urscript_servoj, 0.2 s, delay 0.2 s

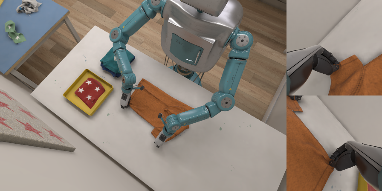R joints 60 33 -73 89 34 -64 53, 560 -150 16, -7 -1 -100, 99 11 -7, 0, tips 17 43 122, 22 57 125, 4 54 124. L joints 65 21 -68 64 36 -59 46, 637 156 14, -6 0 -100, -100 1 6, 0, tips 17 -44 122, 22 -54 125, 4 -54 124. Torso joints 308. Base. Camera 779 194 1196, -26 -23 -94, -57 82 -5
servoj([1.0537, 0.5701, -1.2667, 1.5546, 0.5884, -1.1163, 0.9294]) # right
rq_move(255) # right
set_thumb([0.017, 0.043, 0.122]) # right
set_index([0.022, 0.057, 0.125]) # right
set_middle([0.004, 0.054, 0.124]) # right
servoj([1.1262, 0.3697, -1.1937, 1.1171, 0.6270, -1.0281, 0.8038]) # left
rq_move(255) # left
set_thumb([0.017, -0.044, 0.122]) # left
set_index([0.022, -0.054, 0.125]) # left
set_middle([0.004, -0.054, 0.124]) # left
set_torso([0.308])
set_base([0.000, 0.000, 0.0000])

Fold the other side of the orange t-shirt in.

servoj([1.0529, 0.5726, -1.2663, 1.5616, 0.5876, -1.1201, 0.9319]) # right
set_thumb([0.017, 0.056, 0.117]) # right
set_index([0.021, 0.044, 0.120]) # right
set_middle([0.004, 0.051, 0.122]) # right
servoj([1.1320, 0.3796, -1.2018, 1.1372, 0.6326, -1.0385, 0.8142]) # left
rq_move(254) # left
set_thumb([0.017, -0.056, 0.117]) # left
set_index([0.020, -0.043, 0.121]) # left
set_middle([0.004, -0.050, 0.123]) # left
